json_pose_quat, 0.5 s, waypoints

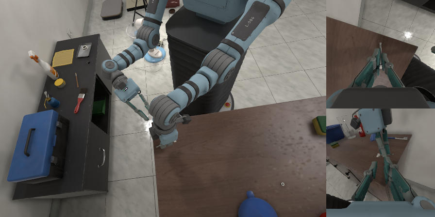R 525 36 97, 16 92 -35, 96 -23 -17, 18. L 564 148 58, 11 -4 -99, -46 -89 -1, 4. Camera 663 315 661, -29 -38 -88, -62 77 -13
{"right": {"position": [0.525, 0.036, 0.097], "rotation": [0.405, -0.674, -0.468, -0.402], "gripper": 0.018}, "left": {"position": [0.564, 0.148, 0.058], "rotation": [0.009, 0.970, -0.237, 0.057], "gripper": 0.004}}

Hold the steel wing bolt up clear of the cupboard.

{"right": {"position": [0.538, 0.055, 0.139], "rotation": [0.584, -0.694, -0.212, -0.363]}, "left": {"position": [0.580, 0.156, 0.103], "rotation": [0.109, 0.953, 0.207, 0.194], "gripper": 0.000}}
